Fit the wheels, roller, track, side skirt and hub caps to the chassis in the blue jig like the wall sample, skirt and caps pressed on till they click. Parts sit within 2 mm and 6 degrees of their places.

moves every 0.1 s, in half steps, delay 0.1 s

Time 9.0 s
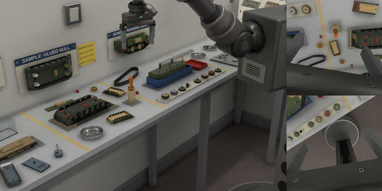C525 R588589687500600500588500548110e657514659 L492611601500600500412500453110e515533542

hold
R500494500 L500494500
R500482500e500482500 L500480500e500482500
R500464500e500464500 L500462500e500464500
R503448500e501452498 L503448500e502450501
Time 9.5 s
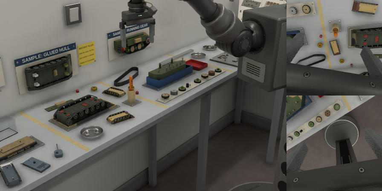C525 R588585687500600500588500548110e657511659 L492607601500600500412500453110e516529543

R503444500e502452497 L503446500e504448501
R502448501e501454498 L500448500e503452500
R500454500e500456500 L500454500e500454500
R500462500e499456502 L500460500e497458500
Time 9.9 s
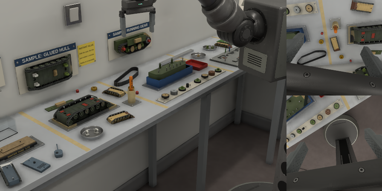C525 R589576687500600500588500548110e657504659 L492598601500600500412500453110e516522543

R500474500e498462506 L500474500e493466500
hold
R500498500
hold
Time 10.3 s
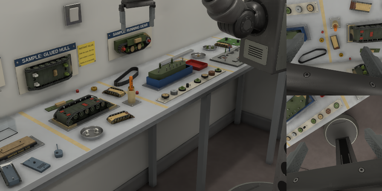C525 R589571687500600500588500548110e657496660 L492593601500600500412500453110e515515543

hold
hold
R511488505500514500500
R520478510500528500500
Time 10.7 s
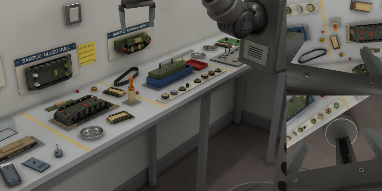C525 R588571687500600500588500547110e657497659 L492593601500600500412500453110e516515543

R525470513500536500500
R527470514500538500500
R527470514500540500500
R527470514500538500500
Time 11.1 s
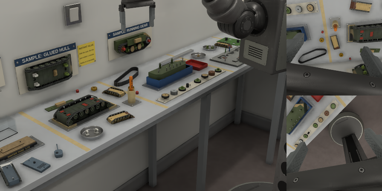C525 R593566690500600500597500524110e660495659 L492593601500600500412500453110e516515543

R527470514500538500500
R527470514500538500500
R527470514500540500500
R527470514500538500500
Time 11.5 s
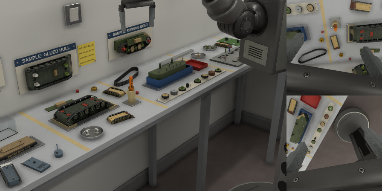C525 R599559693500600500600500494110e665493659 L492593601500600500412500453110e516515543

R527470514500538500500
R525470513500538500500e507498497
R525472513500536500500e502498497
R522476511501532498500e501498496
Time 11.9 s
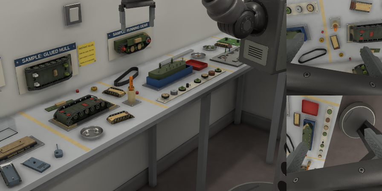C525 R604554695499600500596501471110e667493658 L492593601500600500412500453110e516515543

R514486508501520498500e499498494
R506494502e498498496
Re500500497
R500500500500500500500
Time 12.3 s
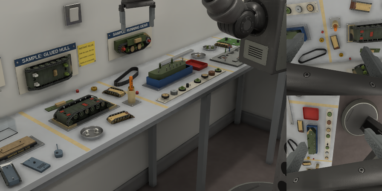C525 R606551697500600500591500460110e667492658 L492593601500600500412500453110e515515543

hold
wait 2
L500502497
L497504493503498500500
L498508489505498496500
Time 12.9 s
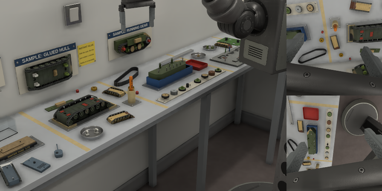C525 R606551697500600500591500459110e667492658 L492594601500600500412500452110e515515542

L497514483506496495500
L498520479507496493500
L496526478510494493500e492532460
L499530477511496491500
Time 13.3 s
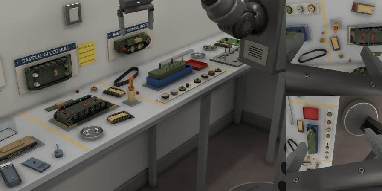C525 R606551697500600500591500459110e667492658 L491597597504600505413506450110e514520537

L502536480513496489500
L507544483514496488500
L509552487515498486500
L513556495516500484500
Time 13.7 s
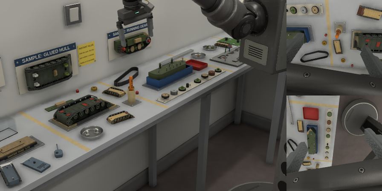C525 R606551697500600500591500459110e667492658 L492605593511598515416517449110e511530527

L521562505517504483500
L528564515517506483500e473588473
L536566526517508483500e469594485
L544564539518512481500e465600497
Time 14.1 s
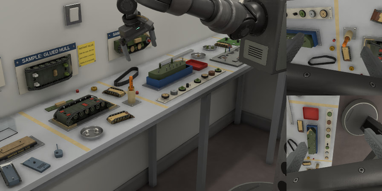C525 R606551697500600500591500459110e667492658 L496617595523594526417533454110e506546520

L550562550517518483500e460600511
L557558561517522483500e459598527
L565550571518526486500e458592541
L570542577517528487500e458584556
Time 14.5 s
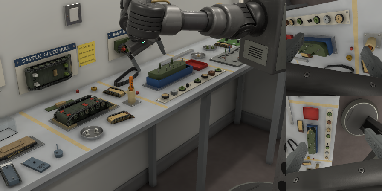C525 R606551696500600500591500460110e667492658 L507629605538586533418548470110e499565521

L573532580516532492500
L578524580513536495500e461560582
Re500498503 L580516577514538498500e462542594
L579508571512540501500e465526600
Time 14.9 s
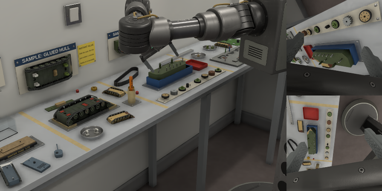C525 R606551697500600500591500459110e667492658 L522636621550581531416554494110e490581535

L577504565510540507500e469508606
L572500557507540510500e474488609
L564496548507540515500e482474608
L555494540504540518500e489462608
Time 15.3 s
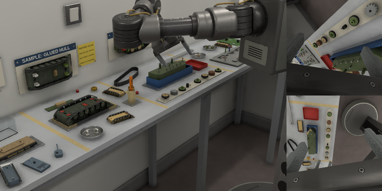C525 R606551697500600500591500460110e667493658 L536637634554582521416550521110e484583556

L545494530504538522500e495450600
L534492524503534524500e505436592
L524492517501532526500e511426581
L513492512500530527500e516422573
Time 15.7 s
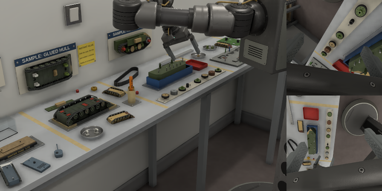C525 R606551697500600500591500459110e667492658 L545635640545589511418537543110e483573576

L503490507501526530500e524420566
L494490505499522529500e526422556
L489488502499520529500e531424549
L483488500497516528500e533426540
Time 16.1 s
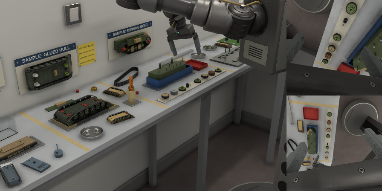C525 R606551697500600500591500459110e667492658 L545634641528596504421521558110e487558589

L480486498499514526500e532430530
L477486498498512523500e533440526
L478486499499510522500e530444519
L480488498499506519500e528452515
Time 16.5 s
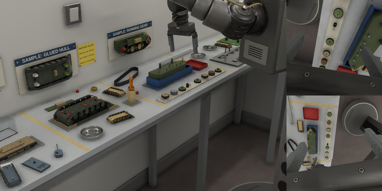C525 R606551697500600500591500459110e667493658 L540631641509600501425506565110e495542597

L482488497500504514500e523462509
L487490498499504512500e517472507
L491494499e512482504
L494496498499502504500
